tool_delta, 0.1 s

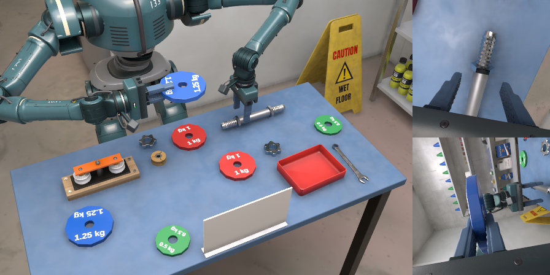R -101 774 996, 91 1 41, 0 100 -2, 14. L 119 999 1170, -1 100 1, -42 -1 91, 60. Base. Camera 1056, 0 69 72, 100 0 0

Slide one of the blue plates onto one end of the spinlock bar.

R499497500503500500486 L500500501501499500500 B500500500
